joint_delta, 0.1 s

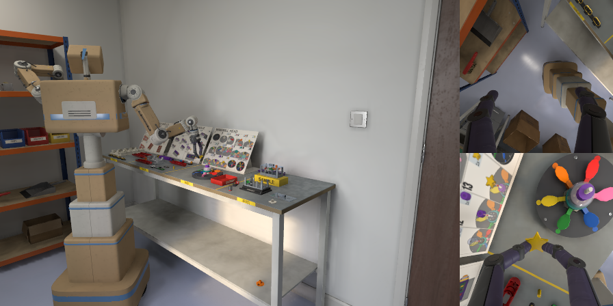R joints -10 23 47 102 59 -112 102, 142 -641 110, 6 -17 -98, -92 37 -12, 15, tips 0 -16 146, 0 16 146. L joints 142 47 -124 114 -84 33 -122, 335 350 381, 0 0 -100, 0 -100 0, 126, tips 0 75 146, 0 -74 147. Torso joints 626. Base. Camera -1812 -838 501, 98 0 -19, -1 -100 -1

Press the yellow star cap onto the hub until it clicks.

R492507592455491499429485t500516493i500476490 B500500500
